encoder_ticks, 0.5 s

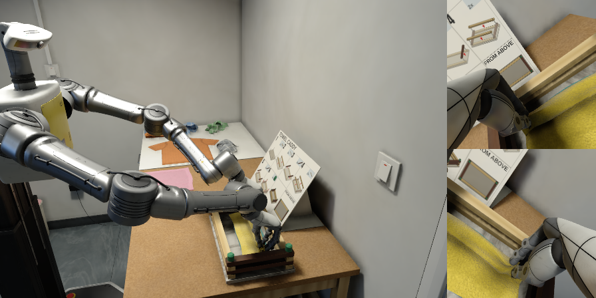R joints 60 49 -68 57 -113 44 -153, 773 -307 69, -7 -1 -100, 100 0 -7, 0, tips 16 37 135, 28 51 135, 7 55 137, -11 51 132. L joints 80 2 -103 44 62 -48 79, 784 -107 68, -7 0 -100, -100 0 7, 0, tips 17 -39 135, 18 -55 136, 7 -55 136, -11 -52 131. Torso joints 780. Base. Camera 492 -1099 771, 17 90 -39, 98 -20 -2
2729,2603,1270,2697,764,2543,309,0,16,37,135,28,51,135,7,55,137,-11,51,132,2961,2068,879,2551,2758,1496,2952,0,17,-39,135,18,-55,136,7,-55,136,-11,-52,131,780,0,0,2048

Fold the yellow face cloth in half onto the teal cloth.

2729,2632,1267,2754,737,2544,355,0,19,62,126,22,41,130,6,45,132,-11,51,132,2984,2110,856,2651,2717,1483,3037,0,20,-65,125,21,-39,129,6,-48,132,-11,-52,131,780,0,0,2048
